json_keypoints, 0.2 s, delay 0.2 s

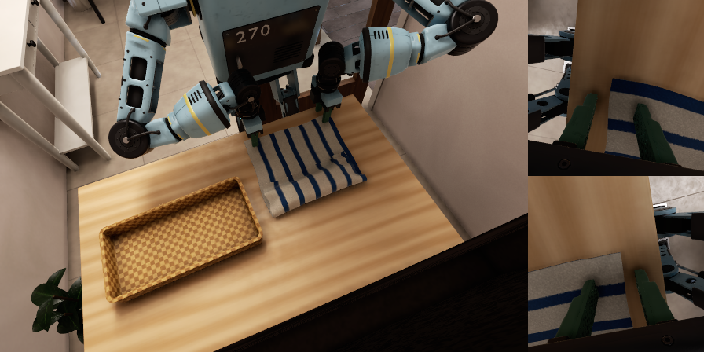R 228 -122 22, 0 0 -100, -100 -1 0, 41. L 221 122 22, -1 0 -100, 100 1 -1, 41. Base. Camera 769 -212 736, -48 10 -87, 32 95 -7
{"right": {"points": [228.3, -121.5, 142.2, 258.3, -121.1, 22.0, 197.1, -122.0, 22.3]}, "left": {"points": [222.1, 122.4, 141.8, 251.2, 122.4, 21.4, 190.0, 121.7, 22.2]}, "base": [0.0, 0.0, 0.000]}

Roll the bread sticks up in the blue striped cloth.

{"right": {"points": [234.1, -119.3, 135.4, 264.2, -118.9, 15.3, 203.0, -119.7, 15.6]}, "left": {"points": [229.6, 124.0, 135.1, 258.7, 124.0, 14.7, 197.5, 123.2, 15.5]}, "base": [-0.1, -0.1, 0.000]}
